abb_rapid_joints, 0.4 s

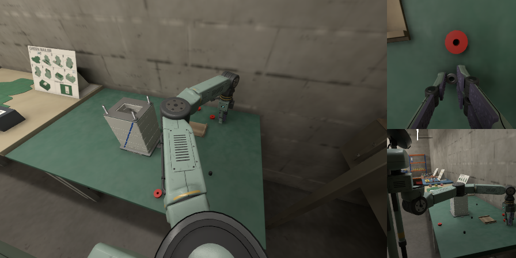R joints -34 95 96 63 83 87 -110, 877 38 20, 0 1 -100, 99 -13 0, 18. Torso joints 599. Base. Camera 234 23 570, 67 20 -71, 28 -96 0
MoveAbsJ [-34.3,94.8,96.3,62.7,83.2,86.7,-110.4], vmax, fine, tool0;
g_MoveTo 17.6;
Set_torso [598.9];
Set_base [0.0,0.0,0.0];

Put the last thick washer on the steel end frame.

MoveAbsJ [-37.9,99.1,93.8,65.9,80.6,90.3,-110.2], vmax, fine, tool0;
g_MoveTo 0.1;
Set_base [0.0,0.3,0.0];
